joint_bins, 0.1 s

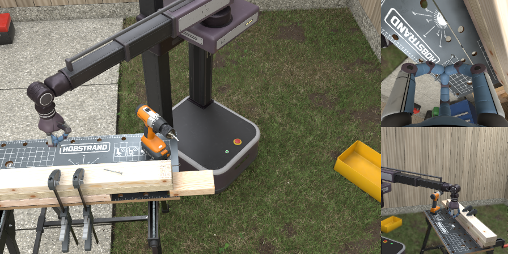R joints 93 216 225 0 -90 19, -3 -879 901, 0 0 -100, -38 -93 0, 2, tips 0 -10 132, 7 5 133, -7 5 133. Torso joints 667. Camera 1116 -1350 2145, -46 51 -73, 75 66 -1

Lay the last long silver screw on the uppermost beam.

128 127 127 129 130 127 0 128 128 128 128 128 128 128 128 128 128
